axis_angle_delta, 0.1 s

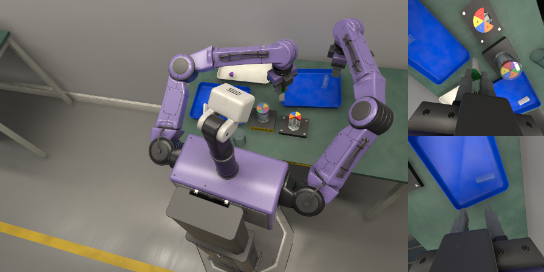R 609 -222 152, 0 0 -100, 100 -3 0, 34. L 461 -48 168, 0 0 -100, -78 63 0, 18. Base. Camera -252 -227 1257, 35 31 -88, 37 -91 -17

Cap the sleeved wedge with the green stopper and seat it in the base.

right position: 0.0 0.0 0.0
left position: -3.7 -3.5 1.5; rotation: 0.01 0.02 -1.00 23.5; gripper: 0.9
base: 0.0 0.0 0.0
